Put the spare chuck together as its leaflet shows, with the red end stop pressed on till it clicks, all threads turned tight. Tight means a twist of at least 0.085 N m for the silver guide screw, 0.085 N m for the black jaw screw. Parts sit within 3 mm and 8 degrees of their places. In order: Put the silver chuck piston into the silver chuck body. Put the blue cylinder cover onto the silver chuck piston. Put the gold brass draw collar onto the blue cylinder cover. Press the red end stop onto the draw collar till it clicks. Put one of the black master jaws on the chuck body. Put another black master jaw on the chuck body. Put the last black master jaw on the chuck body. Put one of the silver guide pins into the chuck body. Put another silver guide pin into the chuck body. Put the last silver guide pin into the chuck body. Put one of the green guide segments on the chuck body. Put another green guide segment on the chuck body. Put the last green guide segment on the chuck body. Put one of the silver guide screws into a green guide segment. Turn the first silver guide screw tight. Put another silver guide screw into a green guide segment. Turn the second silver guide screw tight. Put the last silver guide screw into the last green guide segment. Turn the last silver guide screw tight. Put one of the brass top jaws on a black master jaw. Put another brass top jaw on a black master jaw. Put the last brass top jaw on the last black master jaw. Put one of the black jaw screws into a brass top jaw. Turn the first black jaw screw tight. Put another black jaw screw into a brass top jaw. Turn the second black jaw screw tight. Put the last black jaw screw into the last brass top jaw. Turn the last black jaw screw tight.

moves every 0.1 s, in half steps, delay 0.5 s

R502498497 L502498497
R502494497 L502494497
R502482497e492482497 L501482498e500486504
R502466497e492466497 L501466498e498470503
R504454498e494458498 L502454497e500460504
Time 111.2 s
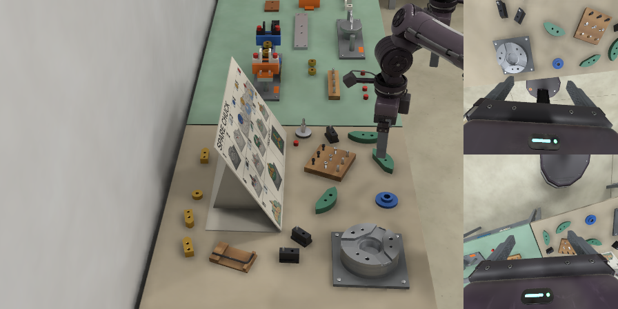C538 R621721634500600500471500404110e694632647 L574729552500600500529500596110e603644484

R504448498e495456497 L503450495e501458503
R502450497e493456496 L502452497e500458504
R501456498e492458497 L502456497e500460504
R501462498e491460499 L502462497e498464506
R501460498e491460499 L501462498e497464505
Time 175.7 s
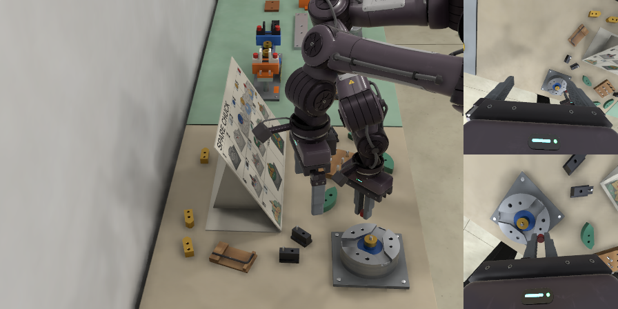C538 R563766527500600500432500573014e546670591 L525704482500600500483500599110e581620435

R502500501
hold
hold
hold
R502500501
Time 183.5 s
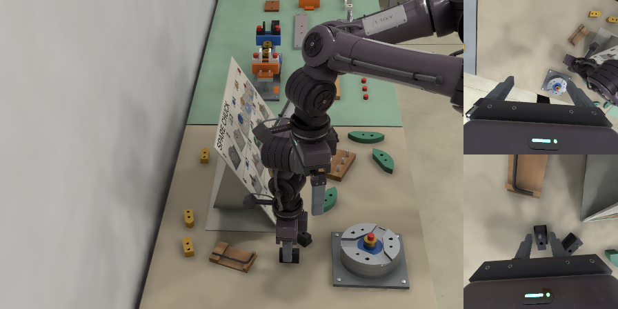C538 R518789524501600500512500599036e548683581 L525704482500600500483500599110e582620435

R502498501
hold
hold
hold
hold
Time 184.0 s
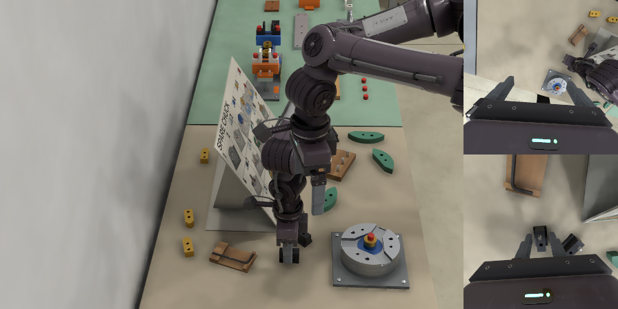C538 R518790524501600500511500599036e548683581 L525704482500600500483500599110e582620435

hold
R502492501
R502486501
R503474499e494482501
R507462500
R516452501
R529446499
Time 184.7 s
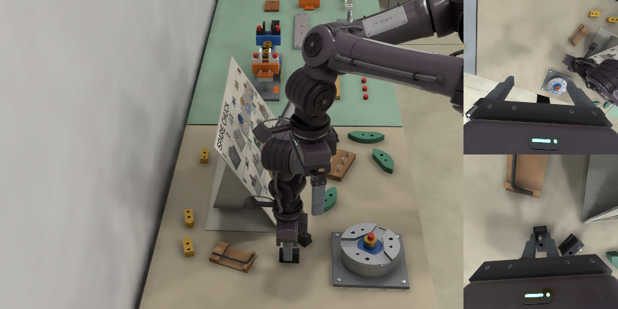C538 R518790525501600500511500599018e548683581 L525704482500600500483500599110e582620435

R546444499
R562444497
R574448495500498500500
R583450493e496474510
R587460494e494470501
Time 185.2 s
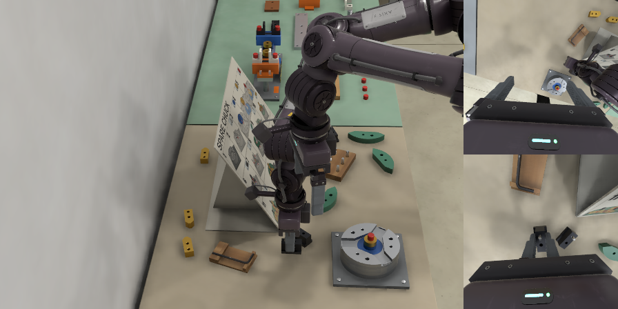C538 R521779524500600500511500599018e547677586 L525704482500600500483500599110e582620435

R583470496500498500500e495472490
R573488497e495476482
R557506496e497496482
R537520498e500512488
R522526500
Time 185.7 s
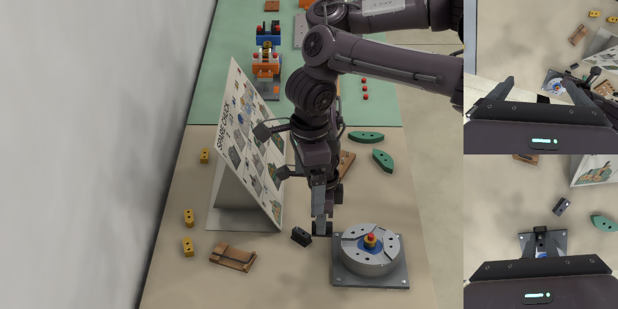C538 R541766523500600500510501600018e547671591 L525704482500600500483500599110e582620435

R510520499
R504512500
R503506502
hold
hold
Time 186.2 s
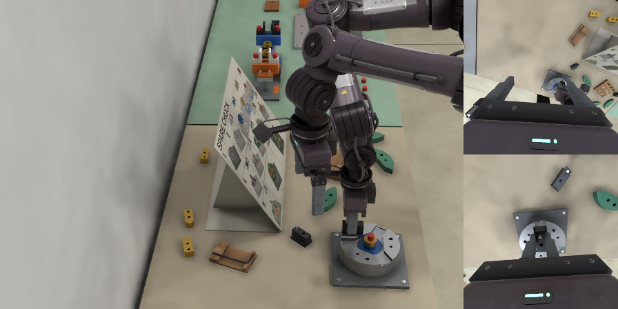C538 R554768521500600500509500600018e546670588 L525704482500600500483500599110e581620435

hold
hold
hold
hold
hold
hold
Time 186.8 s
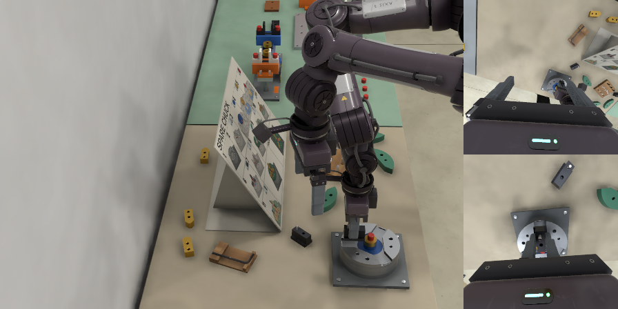C538 R555771522500600500509500600018e546671588 L525704482500600500483500599110e581620435

R500498500
R499504502503498499500
R500508500
R502508501
R502508501
R502508501
R503508499
R503508499
R504508500
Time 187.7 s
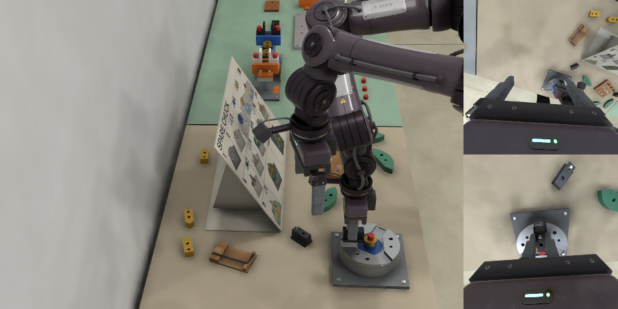C538 R554772522500600501508499600018e546672587 L525704482500600500483500599110e581620435

R504506500
R503504502
R502504501
R502504501
R503504499
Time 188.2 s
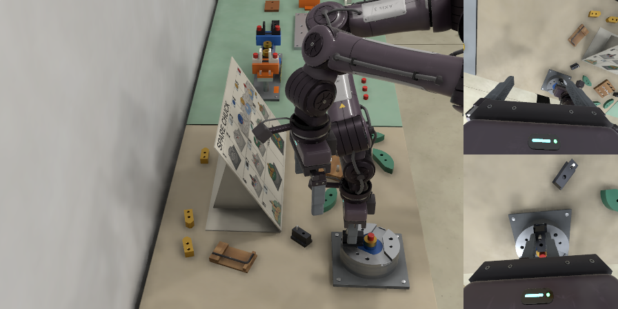C538 R554775522500600501508499600018e546674587 L525704482500600500483500599110e581620435

R503502499
hold
R502498501
hold
hold
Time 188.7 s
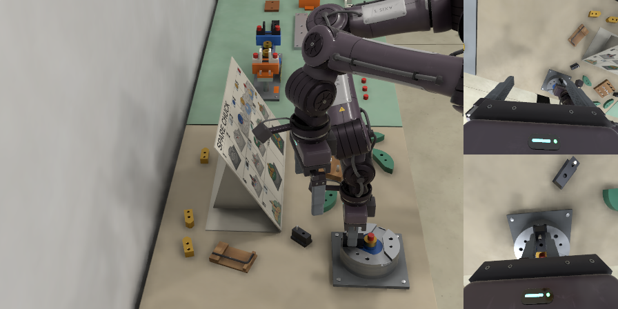C538 R554777522500600501508499600018e547675586 L525704482500600500483500599110e581620435

R502500501500500500510
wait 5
R503496499
R503490499
R503480499
R502470501
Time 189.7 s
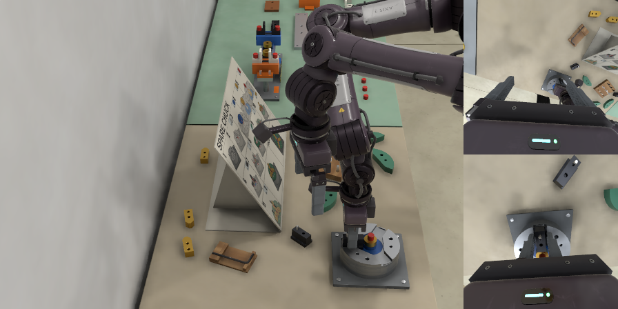C538 R554778522500600501508499600028e547675587 L525704482500600500483500599110e581620435

R500462504500502500500
R494458506500506500500
R482462513500514500508
R466476523500526500500
R449492536500540500500
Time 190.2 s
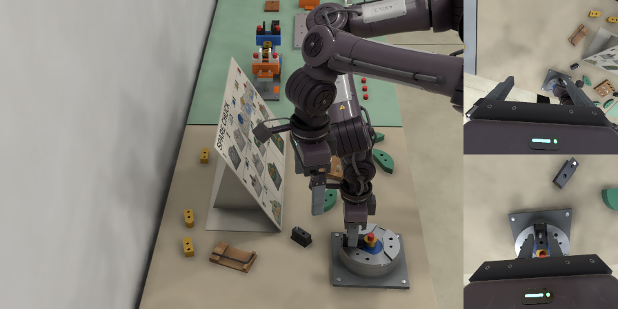C538 R554774522500600501508499600028e546673587 L525704482500600500483500599110e581620435

R433510545500552500500
R427524548500558500500e510508533
R429532547500556500500e508508524
R441536541499548502500
R457536530501536503500
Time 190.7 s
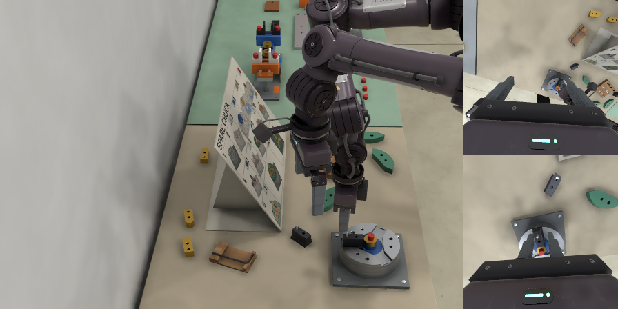C538 R546766527500600500529499596028e547669595 L525704482500600500483500599110e581620435

R475530517502522501500
R490522508500510500500
R499512502
hold
hold
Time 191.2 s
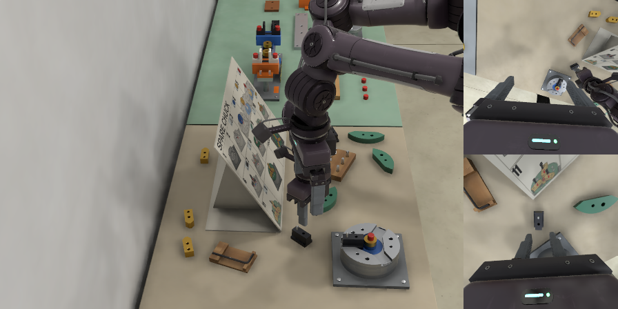C538 R529775539500600500570500572036e550672601 L525704482500600500483500599110e581620435

hold
hold
R501502498
R500508500
R500514500
R500520500
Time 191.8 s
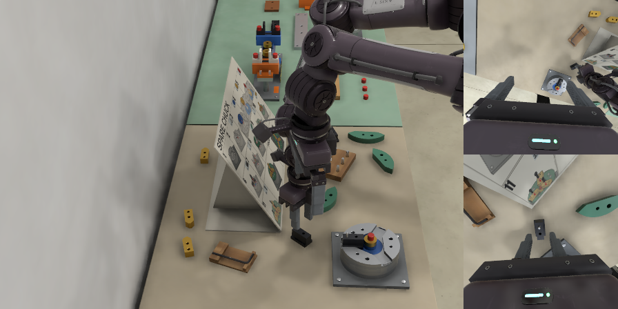C538 R527779540500600500573500569036e550674601 L525704482500600500483500599110e582620435

R500526500
R502530501
R503528499
R503522499
R503516499
R500510500
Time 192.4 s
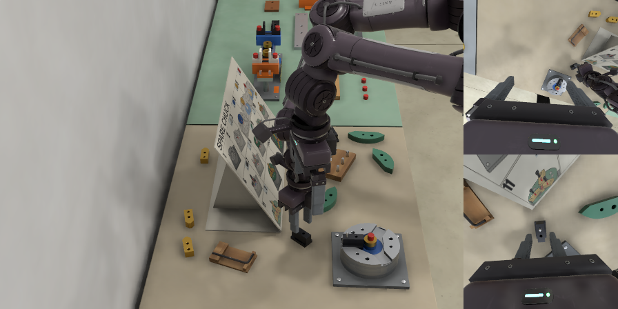C538 R527783540501600500573500569036e550677599 L525704482500600500483500599110e581620435

hold
hold
R504498500499500502464
hold
hold
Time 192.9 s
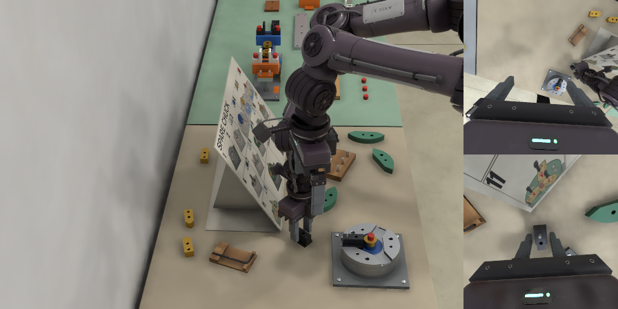C538 R527790540501600500573500569036e551680597 L525704482500600500483500599110e581620435

hold
hold
hold
hold
hold
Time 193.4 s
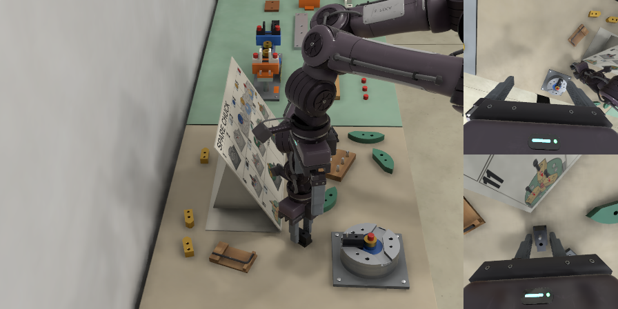C538 R527790540500600500573500569036e551680598 L525704482500600500483500599110e582620435

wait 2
R501492498
R501484498
R503472499
R504462500502502501500
R514452497500510500500
R524446496501522498500
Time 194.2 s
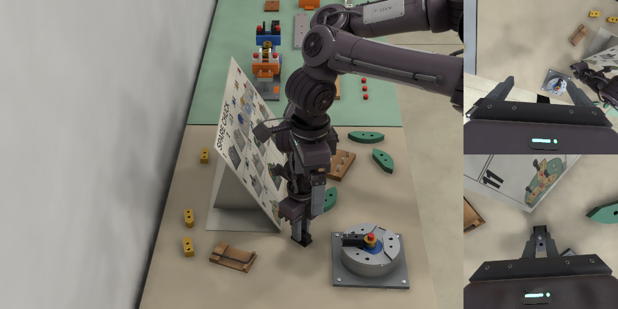C538 R527790540500600500573500569018e551680598 L525704482500600500483500599110e581620435

R536446492500534500500e499482509
R548448488500546500500
R556448486500554500500
R561450487500558500500e498486503
R566458485501560498500e489468491
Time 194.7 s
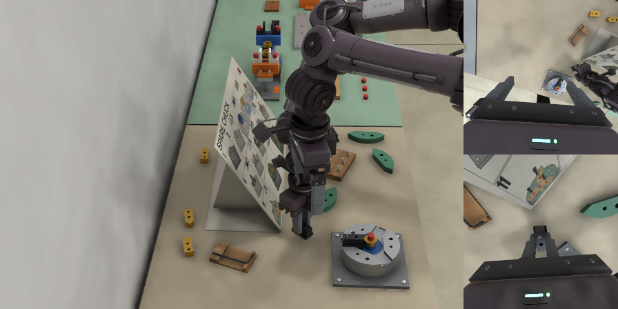C538 R528781540500600500577500564018e551676602 L525704482500600500483500599110e582620435

R569466485501562498500e485458479
R572474484500562500500e488470478
R576484482500562500500e488482474
R577492483501560498500e488492471
R572496484498556499500e491494466
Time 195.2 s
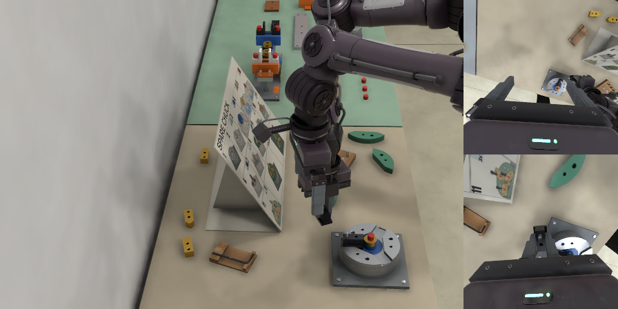C538 R542767536499600500598501521018e550670604 L525704482500600500483500599110e581620435

R561510487500546500500e489498465
R544520490500534500500e495512471
R528526494500522500500e498520485
R515530498500512500500e500520493
R507524500
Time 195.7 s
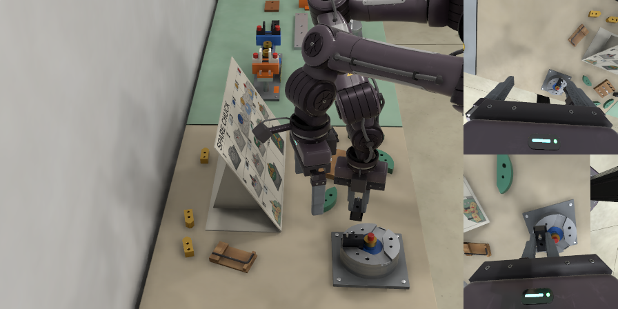C538 R562762531500600500593500464018e547665596 L525704482500600500483500599110e581620435

R502514501
R502506501
hold
hold
hold
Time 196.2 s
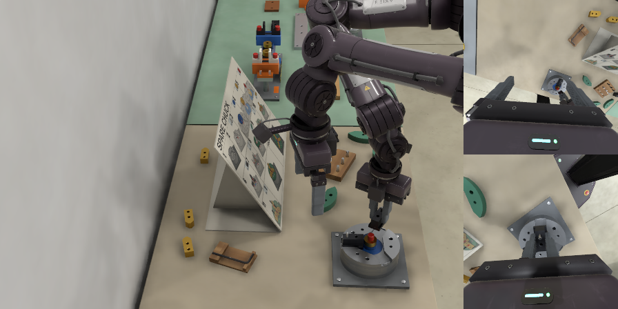C538 R571769529500600501582501442018e546670591 L525704482500600500483500599110e581620435

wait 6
R502502501498500499500
R503506502
R503508502
R504508500
R503508499
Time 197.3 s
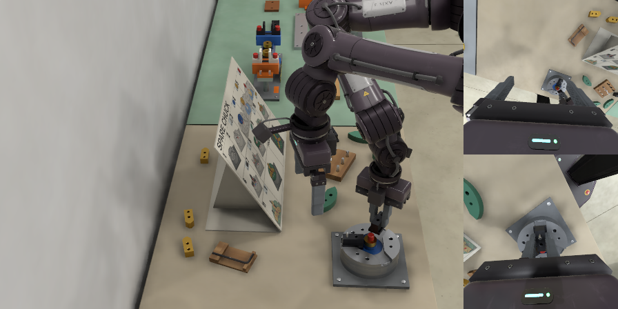C538 R571771529500600500582501443018e547671591 L525704482500600500483500599110e581620435

R503508499
R503508499
R503508499
R501508498
R501506498
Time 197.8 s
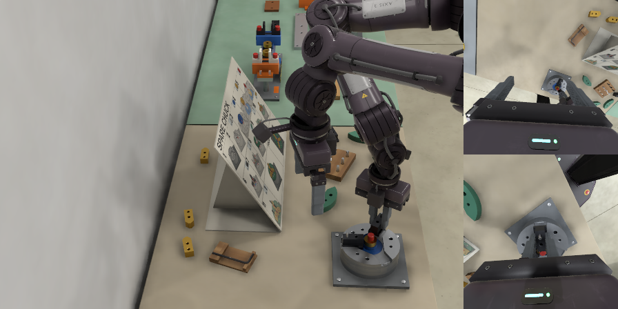C538 R571773530500600500582500443018e547672592 L525704482500600500483500599110e581620435

R502504501
R502504501
R502504501
R503504499
hold
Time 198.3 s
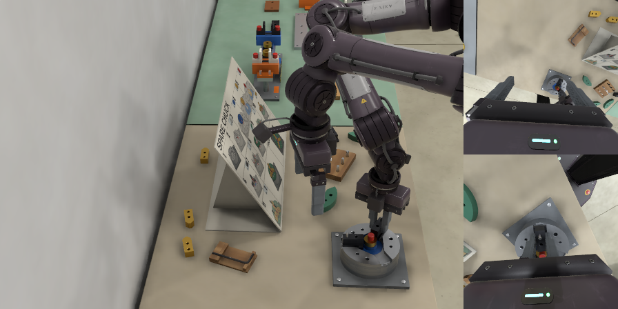C538 R571776529500600500582500443018e547674591 L525704482500600500483500599110e581620435

hold
R502500501500500500510
hold
hold
hold
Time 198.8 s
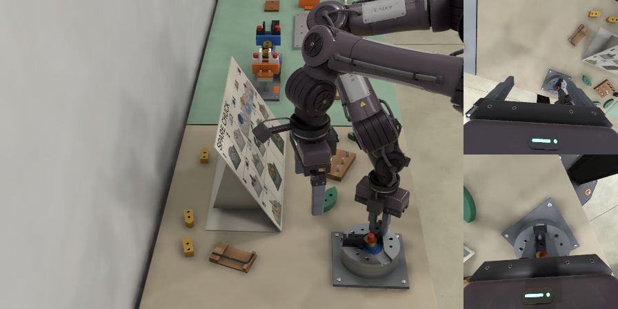C538 R571777529500600500582500443018e547675591 L525704482500600500483500599110e581620435

R503500499
hold
R503496499
R502490501
R502482501
R502472501
R501464503
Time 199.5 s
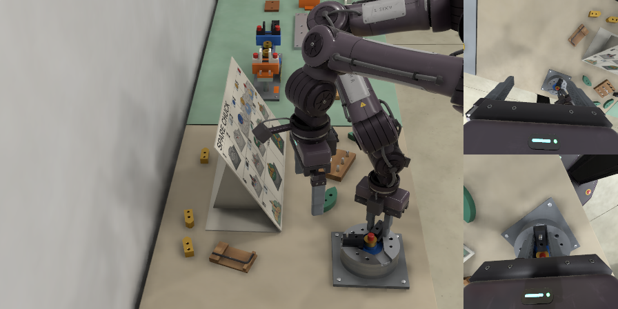C538 R571778529500600500582500443028e547675591 L525704482500600500483500599110e581620435

R502458508500498500500e497470512
R500462522500494500508
R496474543500490500500
R493486567500486500500
R490496586500482500500
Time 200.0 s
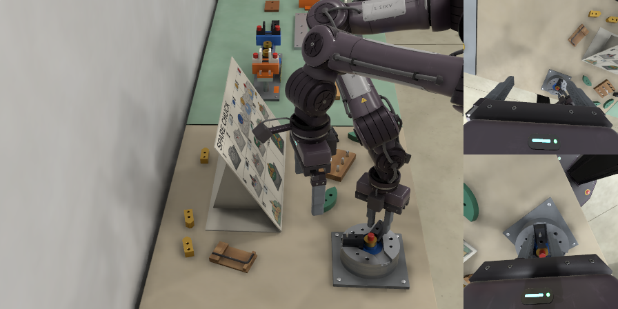C538 R571774529500600500582500443028e547673592 L525704482500600500483500599110e581620435

R490504598500480500500e546478603
R489506602500478500500e561480605
R489506602500478500500e577488606
R489508600500478500500e590498600
R489508600502476501500e598502588
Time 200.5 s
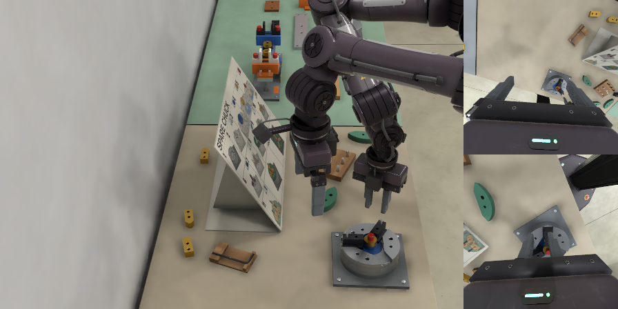C538 R569766541500600500587500450036e552665609 L525704482500600500483500599110e581620435

R489508602502476501500e607504578
R489508602502478501500
R488506604502478501500
R488506601502476501500
R488506601500476500500
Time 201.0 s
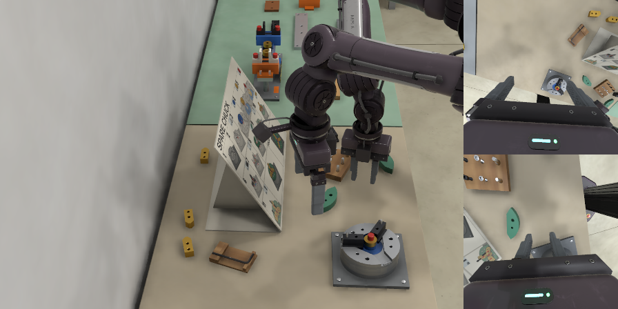C538 R567767567501600499595499468036e569662632 L525704482500600500483500599110e581620435

R488506601500478500500
R489506600502478501500
R489506600502476501500
R488506601502476501500
R490508598502478501500e526500500
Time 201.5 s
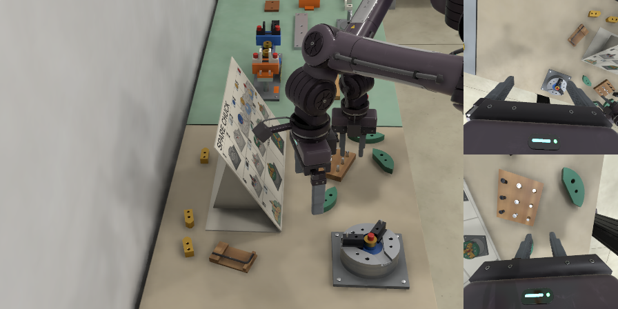C538 R563770596500600500599500489036e599661648 L525704482500600500483500599110e581620435

R491512589500480500500e512504500
R492516576500484500500
R496518554502488501500
R497518534502492501500
R499514513
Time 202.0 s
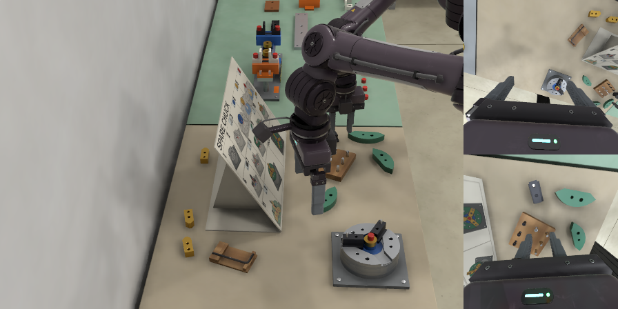C538 R560772628500600500599500513036e616660651 L525704482500600500483500599110e581620435

R502510501
hold
hold
R503498499
hold
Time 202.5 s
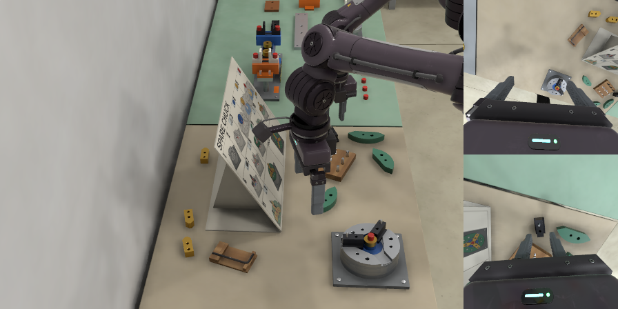C538 R558778644500600500597500525036e615660651 L525704482500600500483500599110e581620435

R503500499
R501502498500498500500
R501508498
R500516500
R500522500
R501528498
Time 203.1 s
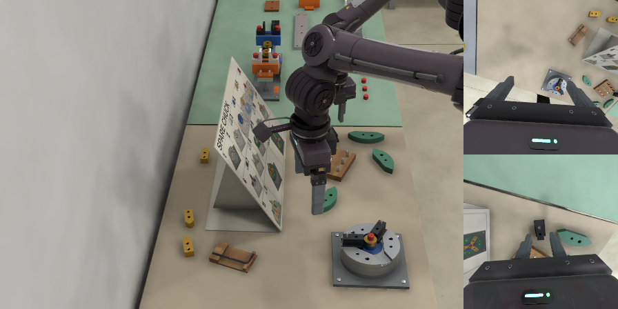C538 R558779644500600500597500525036e614660651 L525704482500600500483500599110e581620435

R501528498
R501524498
R503520499
R502512497
R504506498
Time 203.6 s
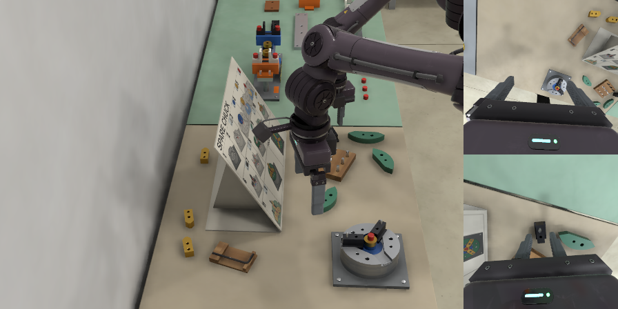C538 R557784644500600500597500526036e609661651 L525704482500600500483500599110e581620435

hold
hold
R503498499500500500464
hold
hold
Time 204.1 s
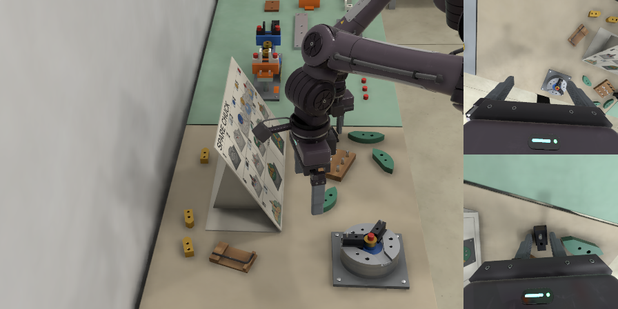C538 R557789644500600500597500526036e605661650 L525704482500600500483500599110e581620435

hold
hold
hold
hold
hold
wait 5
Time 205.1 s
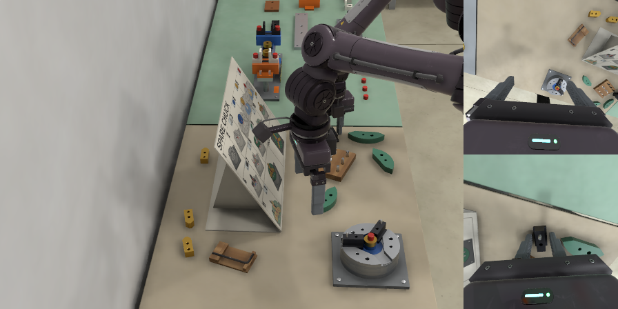C538 R557790644500600500597500526022e604661650 L525704482500600500483500599110e581620435

hold
R502498497
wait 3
R502492497
R502484497
R501472498
R503462495500496500500
R504456483500488500500
R504458467501478503500
R507466448500464500500
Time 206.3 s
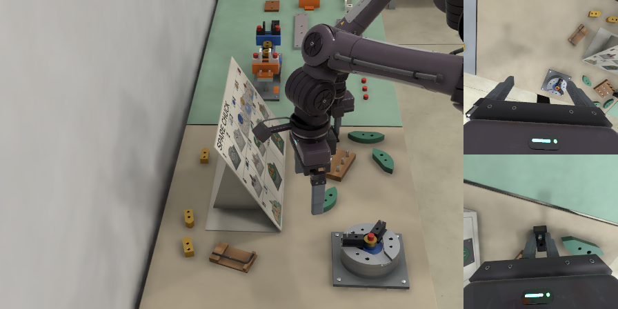C538 R557790644500600500597500526018e605661650 L525704482500600500483500599110e581620435

R510474433500452500500
R510480421500444500500
R513482416500442500500
R512482415500440500500
R510484414500438500500
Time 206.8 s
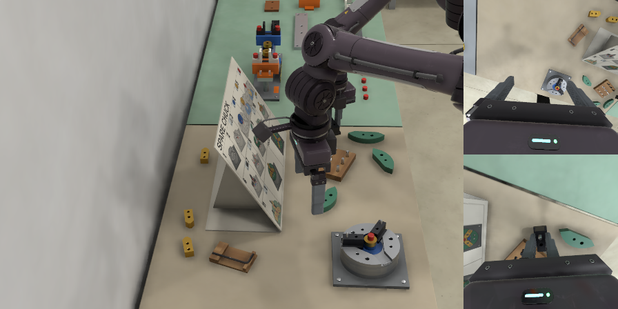C538 R558779639500600500592500538018e613660651 L525704482500600500483500599110e581620435

R513484413500438500500
R513484413500440500500
R511482412500440500500
R513482413498440499500
R513484413498440499500
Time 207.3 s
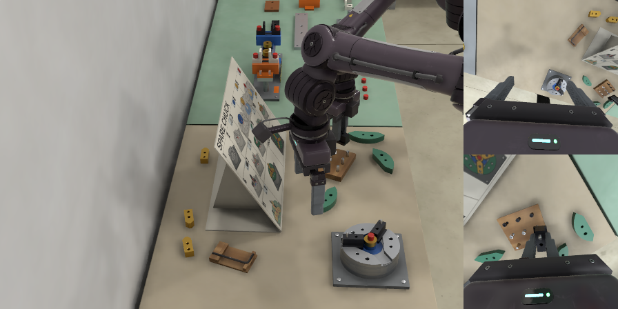C538 R560775619500600500563500578018e610660651 L525704482500600500483500599110e581620435

R512484415500438500500
R512484415500438500500
R511484412500440500500
R511482412500440500500
R513482413500438500500
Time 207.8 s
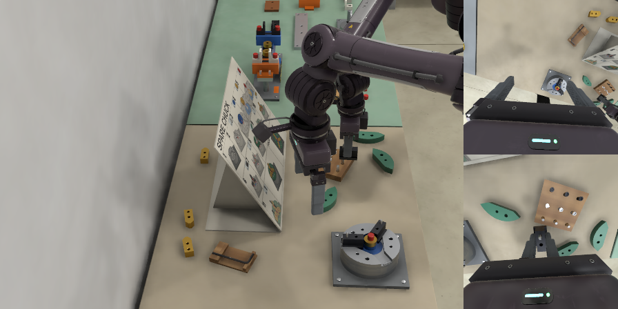C538 R562771593500600500502500600018e593663647 L525704482500600500483500599110e581620435

R513484413500440500500
R513484413500440500500e423506420
R512484415500438500500e429500414
R512484415500438500500e438498408
R511486412497440501500e444484398
